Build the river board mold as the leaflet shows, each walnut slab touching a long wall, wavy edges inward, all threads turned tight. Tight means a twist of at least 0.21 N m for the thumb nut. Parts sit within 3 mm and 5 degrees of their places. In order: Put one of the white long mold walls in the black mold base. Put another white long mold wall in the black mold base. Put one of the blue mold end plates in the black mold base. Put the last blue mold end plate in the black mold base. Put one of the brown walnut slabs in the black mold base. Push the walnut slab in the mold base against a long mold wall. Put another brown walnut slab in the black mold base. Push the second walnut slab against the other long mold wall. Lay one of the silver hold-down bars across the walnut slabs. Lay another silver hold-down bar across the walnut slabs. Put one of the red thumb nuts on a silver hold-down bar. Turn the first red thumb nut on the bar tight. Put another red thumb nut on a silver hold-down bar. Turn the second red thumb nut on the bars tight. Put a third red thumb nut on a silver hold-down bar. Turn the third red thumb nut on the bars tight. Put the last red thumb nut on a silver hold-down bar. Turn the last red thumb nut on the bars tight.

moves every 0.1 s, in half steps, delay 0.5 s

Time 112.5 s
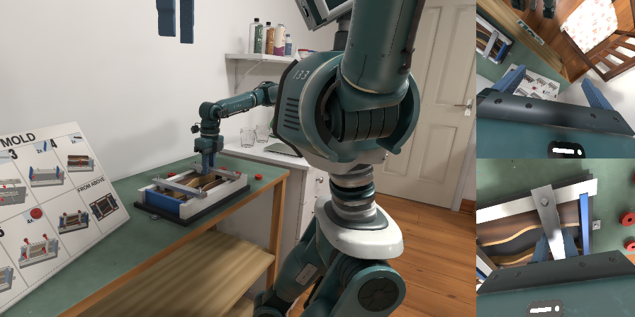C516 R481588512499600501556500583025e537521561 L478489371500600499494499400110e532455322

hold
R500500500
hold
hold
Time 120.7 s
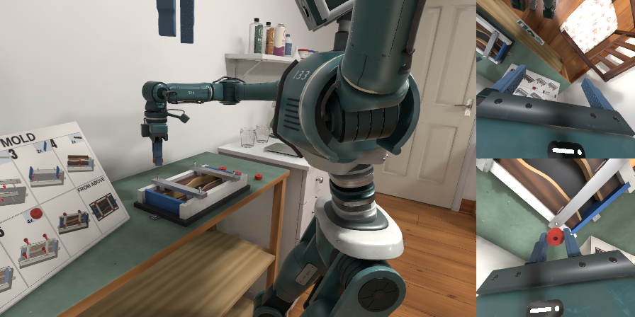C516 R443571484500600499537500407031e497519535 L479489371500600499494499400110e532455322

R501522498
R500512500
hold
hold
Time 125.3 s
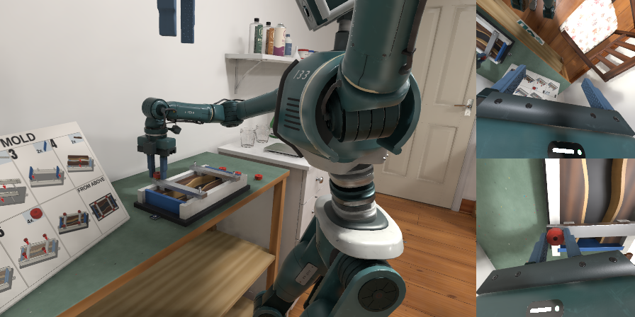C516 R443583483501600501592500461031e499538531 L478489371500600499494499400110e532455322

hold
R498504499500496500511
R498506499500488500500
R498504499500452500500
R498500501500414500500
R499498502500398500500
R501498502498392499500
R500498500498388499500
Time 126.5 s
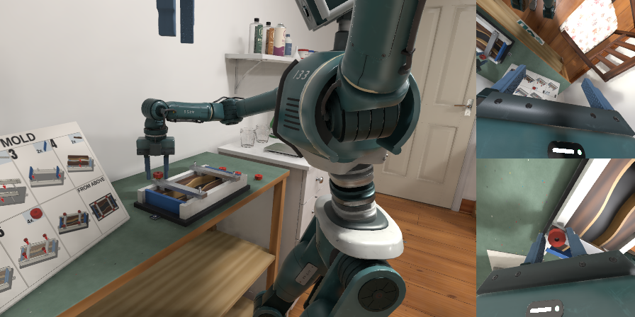C516 R443584483501600500593499536042e499535532 L478489371500600499494499400110e532455322

R500500500498388499500
R500500500500390500500
R500500500499390502500
R500500500500388500500
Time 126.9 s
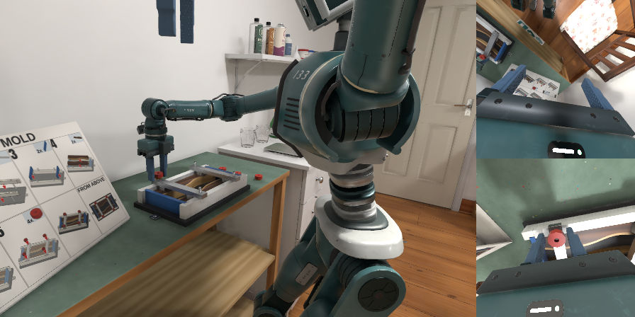C516 R443584483501600501534499594042e498532532 L479489371500600499494499400110e532455322

R500500500500388500500
R500500500500388500500
R500500500500388500500
R500500500500388500500
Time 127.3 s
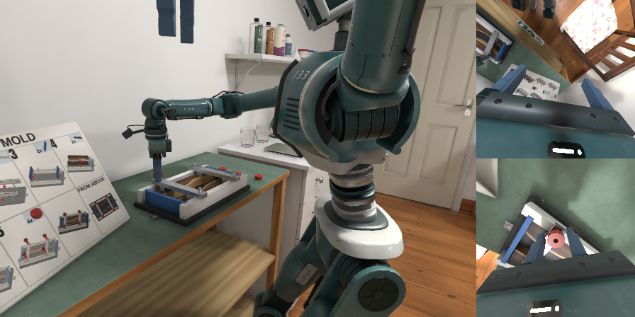C516 R443584483500600501452500588042e498530533 L478489371500600499494499400110e532455322

R500500500501390498500
R500500500501390498500
R500500500498388499500
R500500500498388499500
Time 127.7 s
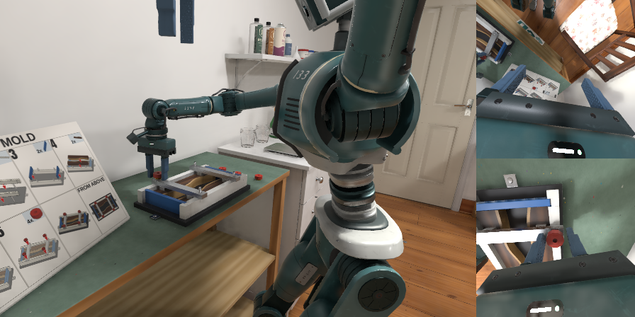C516 R443584483500600501405500532042e498529533 L478489371500600499494499400110e532455322

R500500500500388500500
R500500500500388500500
R500500500500398500481
R500500500500440500500
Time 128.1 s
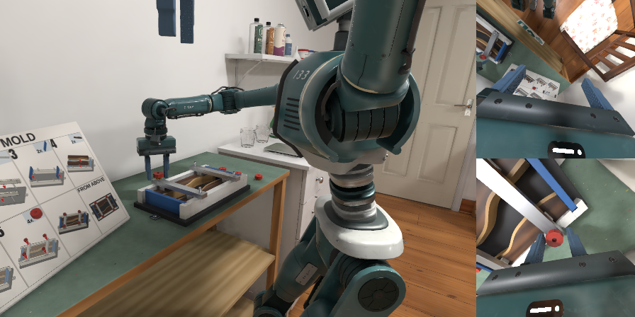C516 R443584483500600501413501450042e497527533 L478489371500600499494499400110e532455322

R500500500500490500500
R500500500500546500500
R500500500500586500500
R500500500500606500500
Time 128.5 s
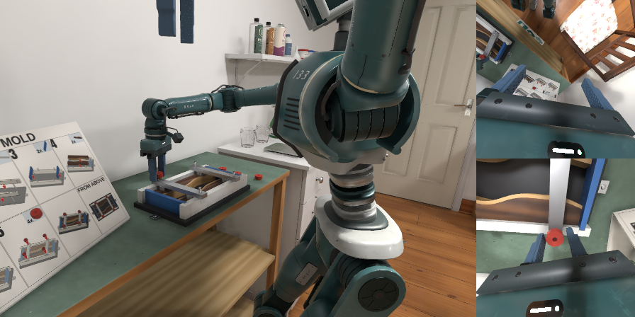C516 R443584483500600500480500402042e497525534 L478489371500600499494499400110e532455322

R499500498500612500490
R499500498500612500500
R499500498500612500500
R499500498500614500500
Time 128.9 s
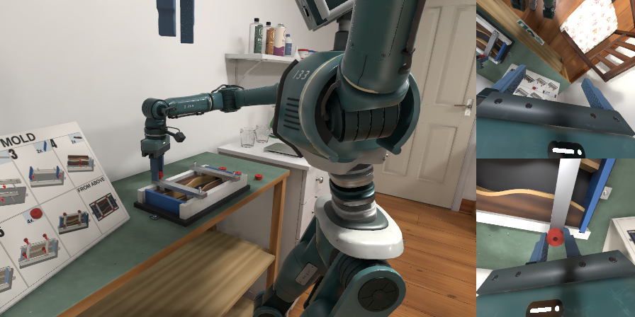C516 R443584484500600500463500407029e497526534 L479489371500600499494499400110e532455322

R497500497500614500500
R497500497500612500500
R495500496500612500500
R495500496500614500500
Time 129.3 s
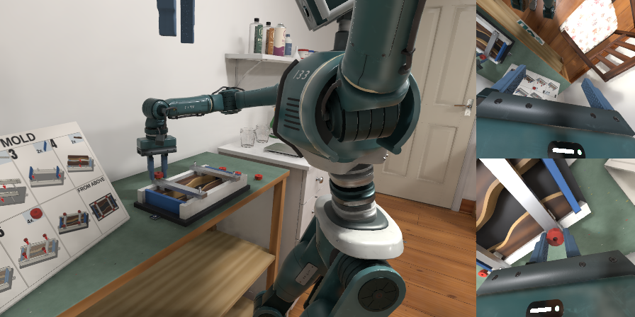C516 R443584484500600500406500466029e498527534 L479489372500600499494499400110e532455322

R495500496499614502500
R493500496499612502500e499502498
R492500498500612500500
R492498498501614502500
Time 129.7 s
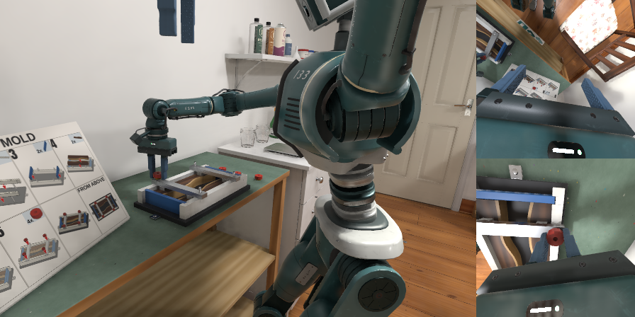C516 R443584484501600500408500540029e498529534 L479489372500600499494499400110e532455322

R492498498501614502500
R492498500502612501500
R492498500502612501500
R492498500502614501500
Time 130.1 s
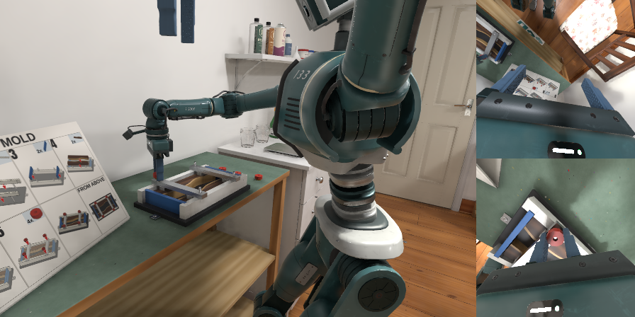C516 R444584484501600500470500595029e498531533 L479489372500600499494499400110e532454322

R494498500502614501500
R493498502502614501500
R493498502502614501500
R495498503502612501500
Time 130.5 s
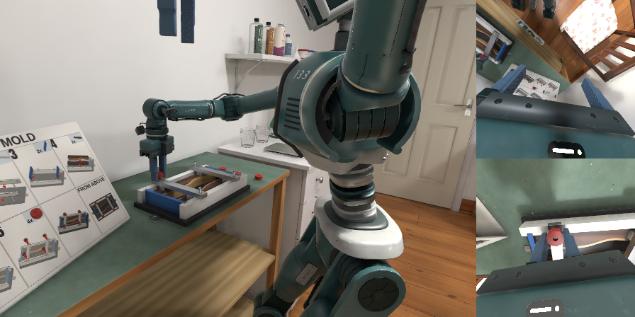C516 R444584483501600500562500579029e499534533 L479489371500600499494499400110e532454322

R496498501500604500500
R496498501500566500500
R498498501500524500500
hold
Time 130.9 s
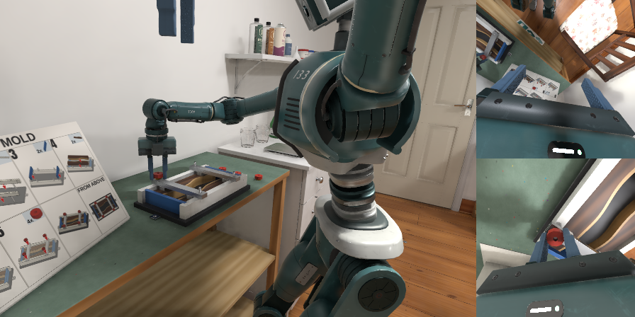C516 R443584483500600500599500515029e499536532 L479489371500600499494499400110e532454322

hold
R498498501500496500513
R498498501500486500500
R498498501500450500500
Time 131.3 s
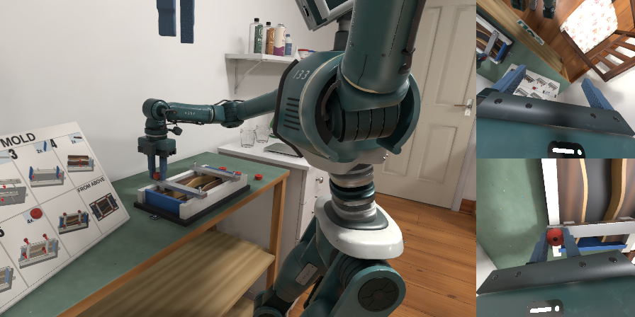C516 R443584483500600500589500455029e500539531 L479489371500600499494499400110e532454322

R500502500500414500500
R500502500500396500500
R500502500500392500500
R500500500500390500500
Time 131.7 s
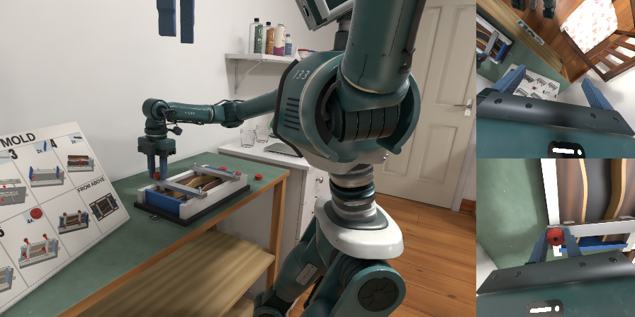C516 R443584483500600500590500457036e500538531 L479489371500600499494499400110e532454322

R500500500500390500500
R500500500500390500500
R500500500500388500500
R500500500500388500500
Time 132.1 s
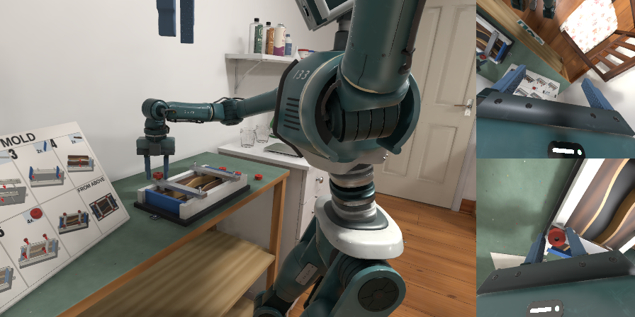C516 R443584483501600500595499530042e499536532 L478489371500600499494499400110e532454322

R500500500500390500500
R500498500500390500500
R502500501500388500500
R499500502500388500500
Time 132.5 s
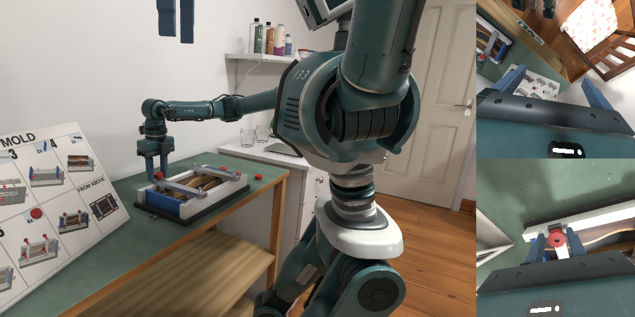C516 R443584483501600500541499591042e498533532 L478489371500600499494499400110e532454322

R499500502498390499500
R500500500498390499500
R500500500500390500500
R500500500500390500500
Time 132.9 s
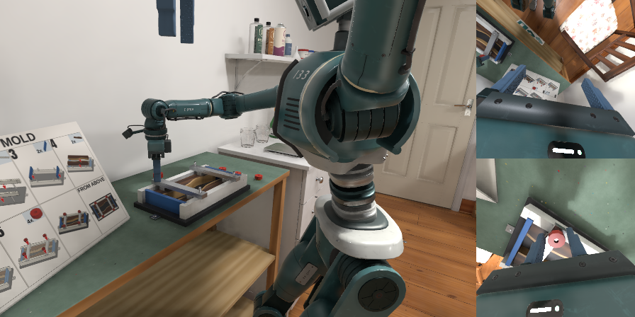C516 R443584483501600501458499591042e498531533 L478489371500600499494499400110e532454322

R500500500500390500500
R500500500500388500500
R500500500500388500500
R500500500500390500500
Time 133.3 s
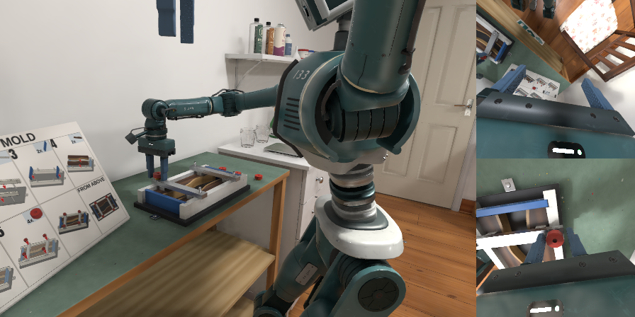C516 R443584483501600500408500539042e498529533 L478489371500600499494499400110e532454322

R500500500500390500500
R500500500500388500500
R500500500501388498500
R500500500501390498500
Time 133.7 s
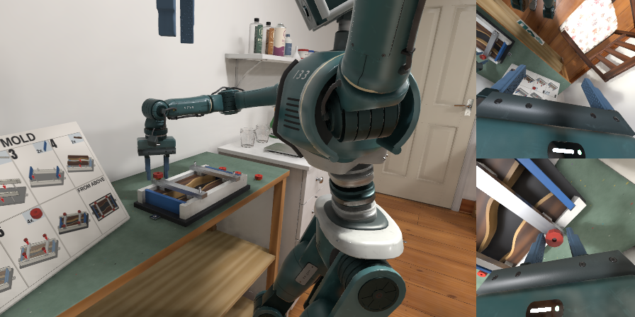C516 R443584483500600501410500457042e498527534 L478489371500600499494499400110e532454322

R500500500500398500481
R500500500500440500500
R500500500500490500500
R500500500500544500500
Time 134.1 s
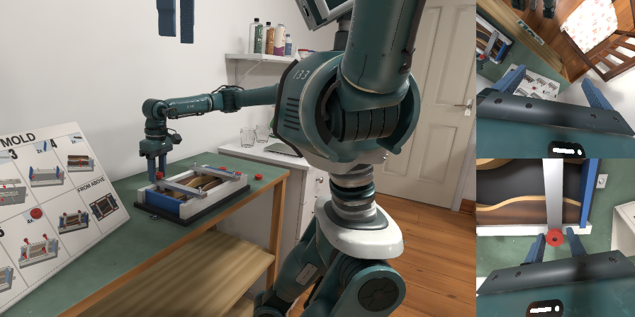C516 R443584483500600500472500404042e497526534 L479489371500600499494499400110e532454322

R500500500500586500500
R500500500500604500500
R500500500500610500490
R501500498500610500500
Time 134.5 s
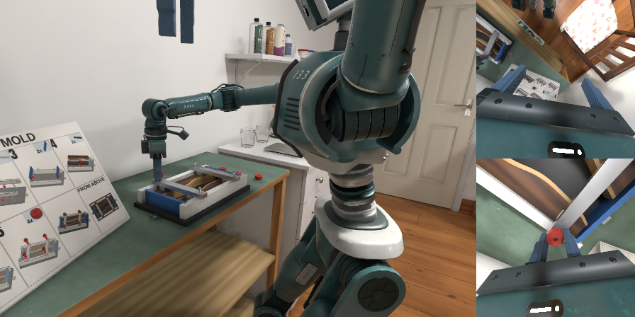C516 R443584483500600500529500404030e497524534 L479489371500600499494499400110e532454322

R499500498500610500500
R499500498500610500500
R499498498500612500500
R497498497500612500500
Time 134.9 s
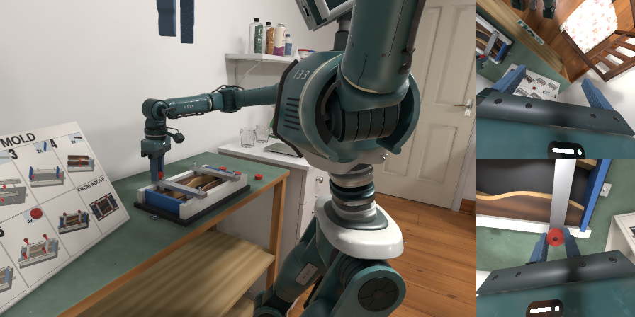C516 R443584484501600500456501410029e497526534 L479489372500600499494499400110e532454322

R497498495499610502500e497500497
R497498497499610502500
R495498496499610502500
R495498496501612502500
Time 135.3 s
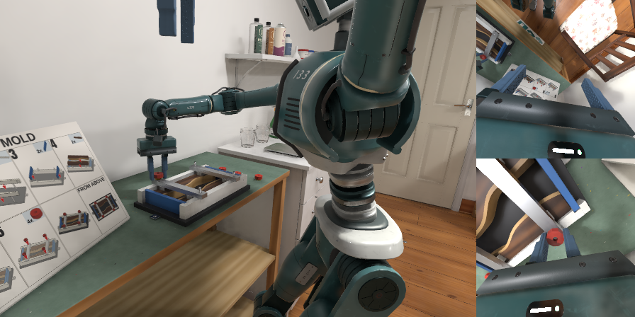C516 R443584484501600500404501473029e498528534 L479489372500600499494499400110e532454322

R495498496501612502500
R493498496501610502500
R492498498501610502500
R492498498501612502500
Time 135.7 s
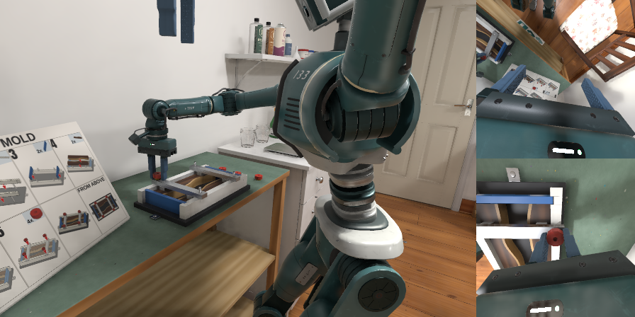C516 R443584484501600500411501545029e498528534 L479489372500600499494499400110e532455322

R492498498502612501500
R492498500502610501500
R492498500502610501500
R494498500502612501500
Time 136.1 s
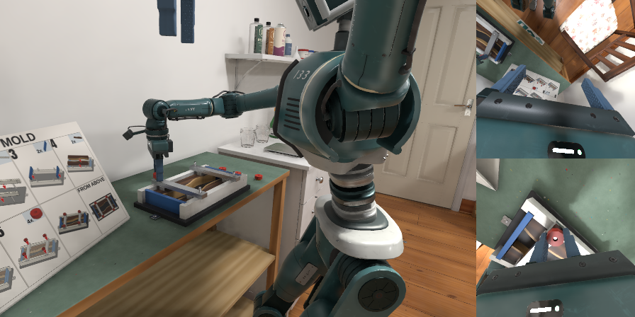C516 R444584484501600500484500599029e499531533 L479489372500600499494499400110e532455322

R494498500502612501500
R494498500502612501500
R494498500502612501500
R496498501500610500500
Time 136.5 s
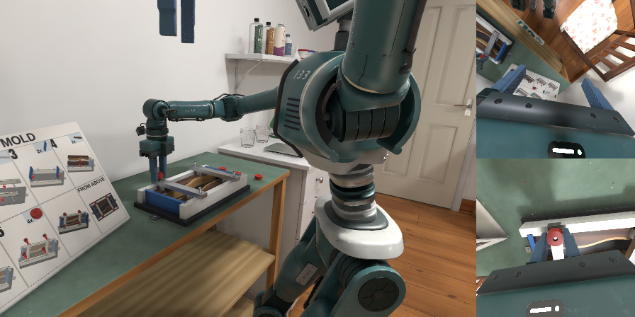C516 R444584483501600500555500584029e499533533 L479489371500600499494499400110e532455322

R496496501500604500500
R496496501500564500500
R496496501500522500500
hold
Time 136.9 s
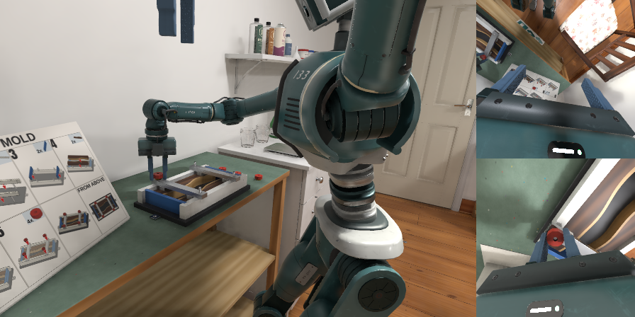C516 R443584483500600500600500503029e499537531 L479489371500600499494499400110e532455322

hold
R500500500
hold
hold
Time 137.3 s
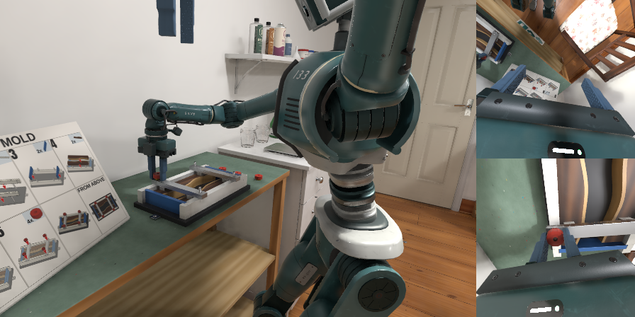C516 R443584483500600500590500455029e500539531 L479489371500600499494499400110e532455322

hold
R498498501500496500513
R498498501500486500500
R498498501500452500500
R500500500500416500500
R502500501500396500500
R502502501500390500500
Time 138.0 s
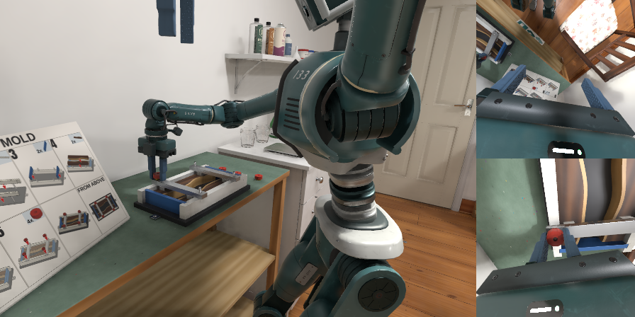C516 R443584483500600500590500456031e500539531 L479489371500600499494499400110e532455322

R500502500500390500500
R500500500500390500500
R500500500500390500500
R500500500500390500500
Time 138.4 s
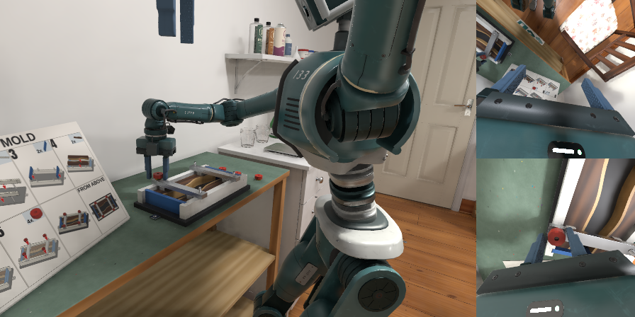C516 R443584483500600500600500510042e499537531 L478489371500600499494499400110e532455322

R500500500500390500500
R500500500500388500500
R500498500500388500500
R500500500500390500500
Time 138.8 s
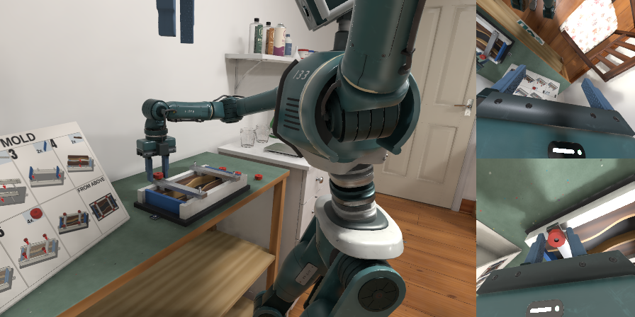C516 R443584483501600500567499574042e499534532 L478489371500600499494499400110e532455322

R500500500500390500500
R500500500500390500500
R500500500500388500500
R500500500500388500500
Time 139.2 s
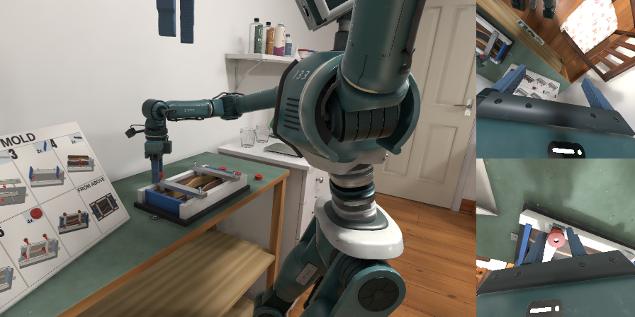C516 R443584483500600501489500599042e498532533 L478489371500600499494499400110e532455322

R500500500498390499500
R500500500500390500500
R500500500500388500500
R500500500501388498500
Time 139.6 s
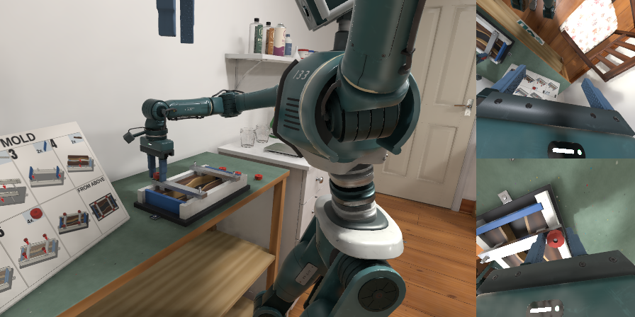C516 R443584483500600501413500549042e498529533 L478489371500600499494499400110e532455322

R499500502500390500500
R500500500500390500500
R500500500500390500500
R500500500500388500500
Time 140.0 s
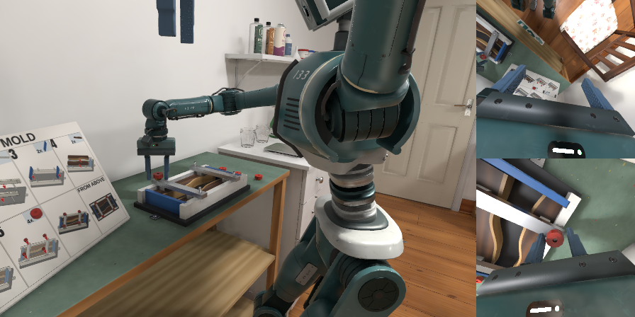C516 R443584483500600500403500477042e498528534 L478489371500600499494499400110e532455322

R500500500500388500500
R500500500500398500481
R500500500501440498500
R500500500501490498500
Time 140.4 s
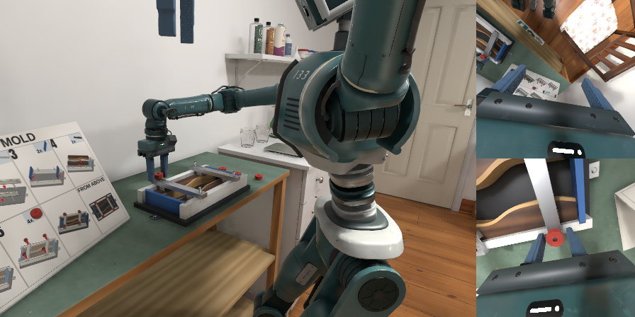C516 R443584483500600500462500407042e497526534 L479489371500600499494499400110e532455322

R500500500500544500500
R500500500499586502500
R500500500500604500500
R500500500500610500500
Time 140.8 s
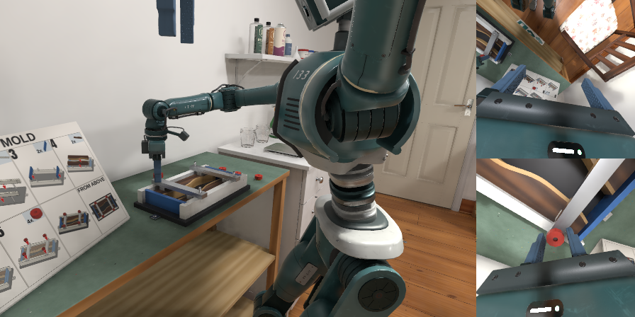C516 R443584483500600500529500404032e497525534 L479489371500600499494499400110e532455322

R501500498500612500490
R501500498500610500500
R499500498500610500500
R499498498500612500500
